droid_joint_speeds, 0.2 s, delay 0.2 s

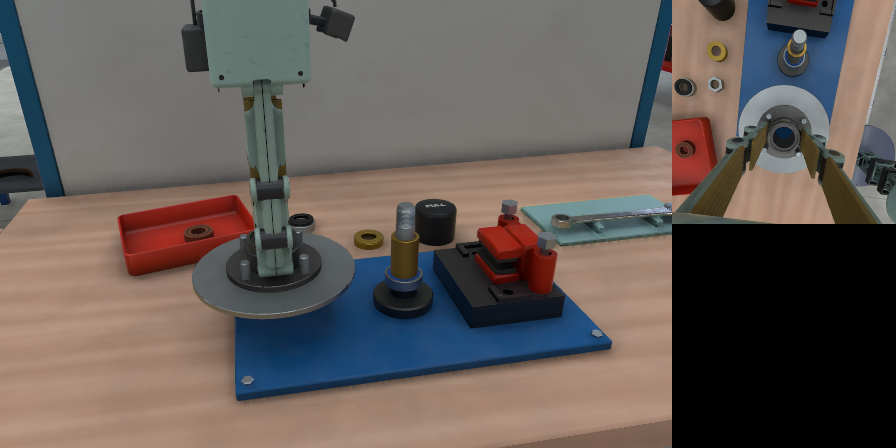R joints 27 35 113 0 32 -118, 651 -316 112, 0 1 -100, -100 0 0, 56. Torso joints 144. Camera 144 -305 372, 89 -14 -44, -16 -99 -3

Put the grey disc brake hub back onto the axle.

[0.09, -0.16, -0.19, 0.00, 0.35, -0.08, 0.73, 0.000]
